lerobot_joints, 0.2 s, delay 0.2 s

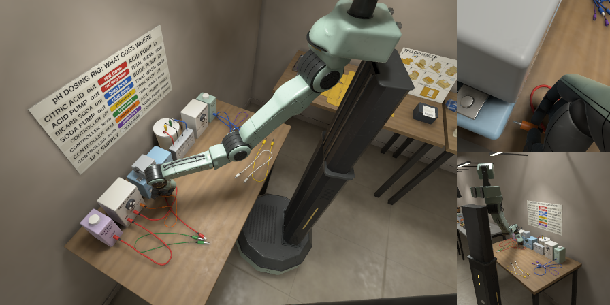R joints -28 37 49 -14 -90 146, 669 252 903, 33 32 -89, -34 -84 -43, 0, tips 22 42 129, 25 67 131, 8 54 76, -13 52 68. Torso joints 807. Base. Camera 260 764 1976, 9 -62 -78, -98 -18 3
{"j1.pos": -28.4, "j2.pos": 36.9, "j3.pos": 48.9, "j4.pos": -14.4, "j5.pos": -89.8, "j6.pos": 146.3, "grip.pos": 0, "thumb_x.pos": 21.5, "thumb_y.pos": 42.2, "thumb_z.pos": 128.6, "index_x.pos": 24.5, "index_y.pos": 67.1, "index_z.pos": 131.0, "middle_x.pos": 8.2, "middle_y.pos": 54.1, "middle_z.pos": 76.2, "ring_x.pos": -13.4, "ring_y.pos": 51.9, "ring_z.pos": 68.2, "t1.pos": 806.6, "forward.pos": 0.0, "left.pos": 0.0, "turn_left.pos": 0.0}

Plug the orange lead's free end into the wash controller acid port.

{"j1.pos": -27.8, "j2.pos": 38.8, "j3.pos": 45.3, "j4.pos": -14.5, "j5.pos": -88.0, "j6.pos": 146.2, "grip.pos": 0, "thumb_x.pos": 22.2, "thumb_y.pos": 47.0, "thumb_z.pos": 126.7, "index_x.pos": 25.5, "index_y.pos": 62.4, "index_z.pos": 128.8, "middle_x.pos": 8.2, "middle_y.pos": 53.4, "middle_z.pos": 75.6, "ring_x.pos": -13.4, "ring_y.pos": 51.9, "ring_z.pos": 68.6, "t1.pos": 806.6, "forward.pos": 0.1, "left.pos": 0.0, "turn_left.pos": 0.0}
